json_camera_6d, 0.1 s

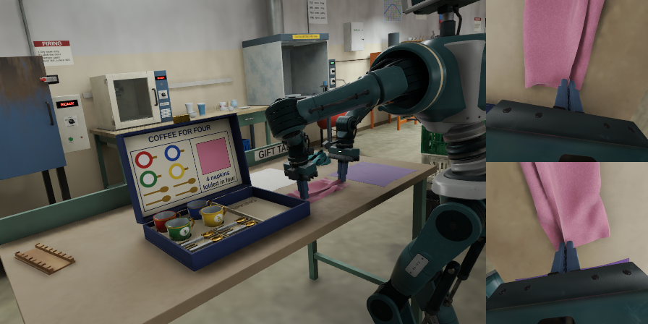R 383 64 1364, -3 99 16, -61 -14 78, 2. L 213 116 1224, 20 92 33, 62 14 -77, 2. Base. Camera 449, -10 -97 -24
{"right": {"position": [0.383, 0.064, 1.364], "rotation": [-0.791, 0.076, -0.607, -0.611, -0.144, 0.778], "gripper": 0.002}, "left": {"position": [0.213, 0.116, 1.224], "rotation": [0.759, -0.362, 0.542, 0.618, 0.139, -0.773], "gripper": 0.002}, "base": [0.000, 0.000, 0.000]}

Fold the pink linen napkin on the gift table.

{"right": {"position": [0.381, 0.064, 1.367], "rotation": [-0.791, 0.078, -0.607, -0.611, -0.145, 0.778], "gripper": 0.006}, "left": {"position": [0.211, 0.116, 1.226], "rotation": [0.759, -0.360, 0.542, 0.618, 0.140, -0.773], "gripper": 0.001}, "base": [0.000, 0.000, 0.000]}
